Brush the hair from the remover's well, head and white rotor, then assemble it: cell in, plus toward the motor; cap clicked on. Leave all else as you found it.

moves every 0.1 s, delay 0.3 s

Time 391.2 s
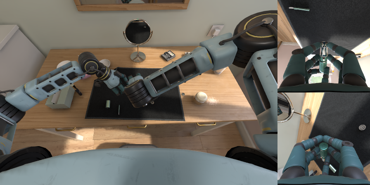C560 R500614329498574567542561433000t519491628i519505626m481517630r481483631e568539307 L484622328552585506488501599014t519516630i519486630m481483630r481516630e397579276 E500560

R500499500483510499500t500509496i500488494m500481492r500519492
R499499501476513498500t500506498i500491496r500518493
R499499501473515498500i500496498
R499499501472516498500t500497502i500503502m500490497r500510497
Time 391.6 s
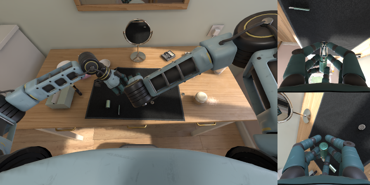C560 R500614329500576565541560431004t519488629i519509628m481517630r481483630e568539307 L484622328552585506488501599014t519516630i519486630m481483630r481516630e397579276 E500560

R499499500473515498500t500493503i500510504m500497500r500503500
R499499500480511499500m500497499r500503499
Rt500499500i500501500m500490497r500509497
Rt500507497i500490496m500483493r500517494
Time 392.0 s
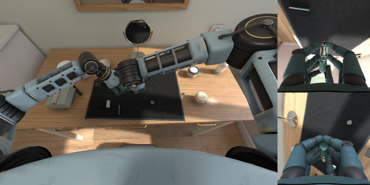C560 R500614329511591540529536411000t519491628i519505626m481517630r481483630e567541307 L484622328552585506488501599014t519516630i519486630m481483630r481516630e397579276 E500560

Rt500508496i500488494m500481492r500518492
hold
Ri500496498r500518493
Rt500497502i500505502m500491497r500509497 Lt500485494i501527484m501530484r501469482
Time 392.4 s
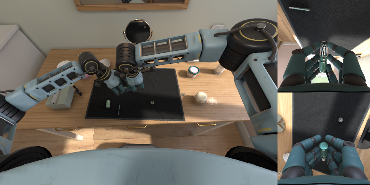C560 R500614329515596522521519404004t519488629i519509628m481517631r481483631e565543307 L484622327552585506488501599014t519516630i519486630m481483630r481516630e397579275 E500560

Rt500493503i500510504m500497499r500502499
hold
Rt500499500i500501501m500491497r500508497
Rt500506497i500491496m500484493r500516494
Rt500509496i500488494m500481492r500519493
